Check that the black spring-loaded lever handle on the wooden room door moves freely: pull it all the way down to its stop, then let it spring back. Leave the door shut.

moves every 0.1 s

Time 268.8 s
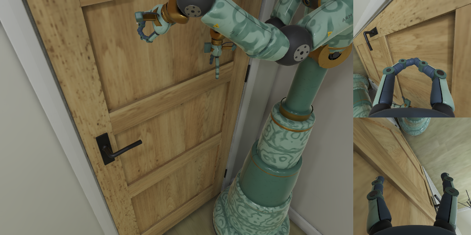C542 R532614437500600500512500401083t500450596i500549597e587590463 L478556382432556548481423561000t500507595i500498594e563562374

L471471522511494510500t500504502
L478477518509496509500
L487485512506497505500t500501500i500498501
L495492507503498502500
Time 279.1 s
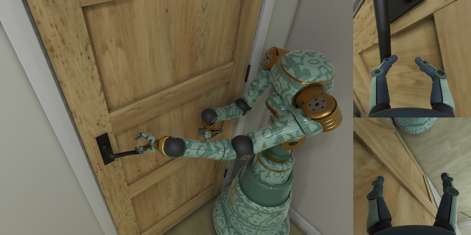C542 R532714437500600500512500401083t500450596i500549597e578690476 L463663395421538549495418557026t500510596i500473600e557664389

L500478500508498489500i500508500
L501479498506498493500i500510499
L505482494503499496500i500510499
L508485491i500509498
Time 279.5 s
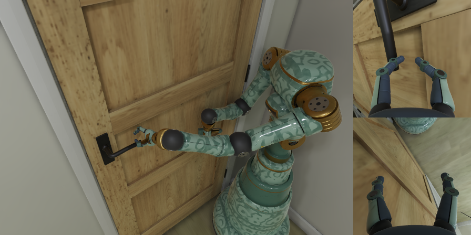C542 R532714437500600500512500401083t500450596i500549597e578690476 L464655393424542550485415550014t500510596i500484599e554659388

L508490492i500507498
L506494495i500505498
Li500503499
hold
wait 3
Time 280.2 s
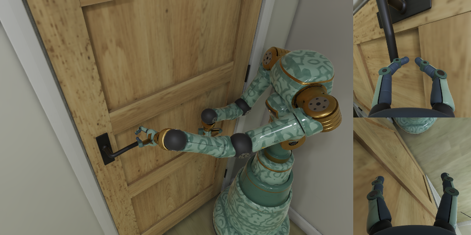C542 R532714437500600500512500401083t500450596i500549597e578690476 L465653392424542550486415551008t500509596i500491597e554659387

L501499500
hold
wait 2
L505499497t500512500i500488500
L509498493t500524500i500476500
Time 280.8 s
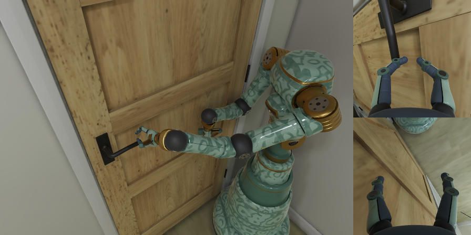C542 R532714437500600500512500401083t500450596i500549597e578690476 L466653390424542550486415551020t500516597i500485597e554660387

L516497487t500532500i500466500
L522495481t500528500i500470500
L525495477i500481499
L526495476t500508499
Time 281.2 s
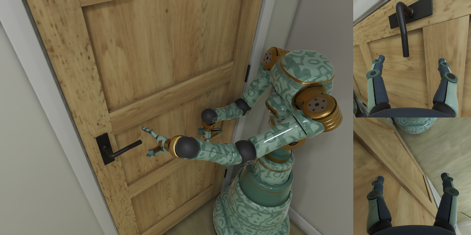C542 R532714437500600500512500401083t500450596i500549597e578690476 L474652383424542550486415550083t500547597i500453598e558664383

L524496479
L521496482
L515497487
L508498494
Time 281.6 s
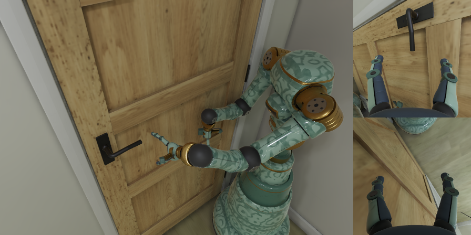C542 R532714437500600500512500401083t500450596i500549597e578690476 L483650375424542550486415550083t500550596i500451597e561668379

L503498498
L502499500
hold
L501499501
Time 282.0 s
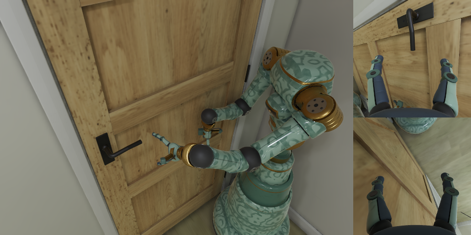C542 R532714437500600500512500401083t500450596i500549597e578690476 L484650374424542550486415551083t500550596i500451597e561668379

hold
hold
hold
hold
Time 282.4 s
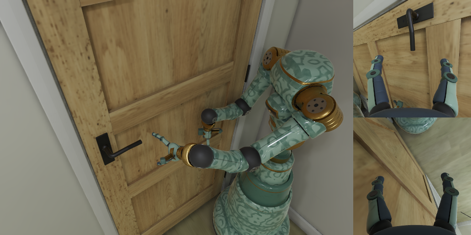C542 R532714437500600500512500401083t500450596i500549597e578690476 L483650374424542550486415551083t500550596i500451597e561668379

done
